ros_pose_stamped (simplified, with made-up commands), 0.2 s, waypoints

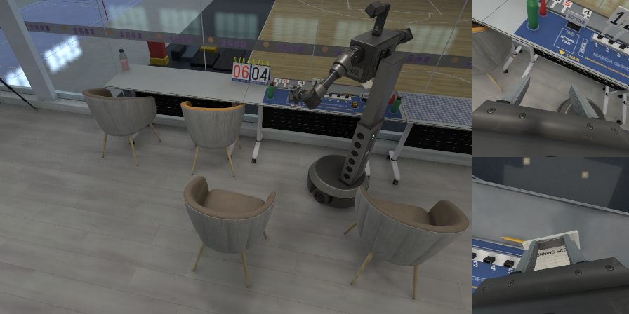R 290 -589 909, 16 -9 -98, -50 -87 0, 49. L 418 311 964, 53 -47 -71, -66 -75 -1, 78. Base. Camera -862 2090 2269, 56 -50 -67, -67 -74 0
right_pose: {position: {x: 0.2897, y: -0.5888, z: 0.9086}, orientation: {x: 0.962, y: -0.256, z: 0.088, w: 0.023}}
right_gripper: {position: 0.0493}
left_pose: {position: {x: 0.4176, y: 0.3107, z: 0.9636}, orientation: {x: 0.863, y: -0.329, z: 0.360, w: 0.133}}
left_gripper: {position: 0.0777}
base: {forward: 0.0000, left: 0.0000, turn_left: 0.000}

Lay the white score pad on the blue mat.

right_pose: {position: {x: 0.2927, y: -0.5873, z: 0.9092}, orientation: {x: 0.962, y: -0.257, z: 0.085, w: 0.028}}
right_gripper: {position: 0.0358}
left_pose: {position: {x: 0.4190, y: 0.3121, z: 0.9615}, orientation: {x: 0.863, y: -0.328, z: 0.359, w: 0.134}}
base: {forward: 0.0195, left: 0.0006, turn_left: 0.072}
